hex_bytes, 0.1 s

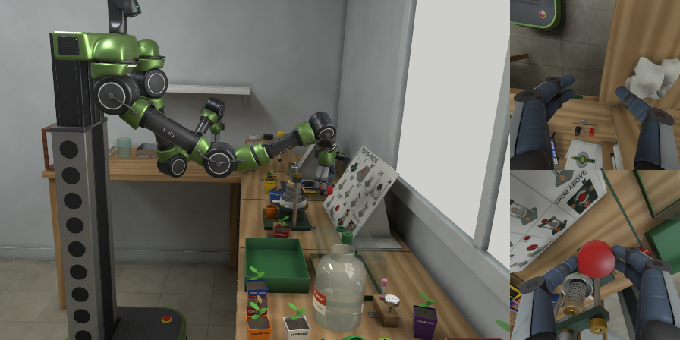R 259 468 1475, 0 100 0, -51 0 -86, 47, tips 0 -32 145, 12 32 146, -12 32 146. L -178 507 2164, 0 100 0, -5 0 100, 60, tips 0 39 145, 12 -38 147, -12 -38 146. Base. Camera 1451, 1 27 96, 100 -3 0

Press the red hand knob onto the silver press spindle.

7387A673B8037FD831BF8800800800800800800800800800800800800800800800851800800800800800800800800800800800800
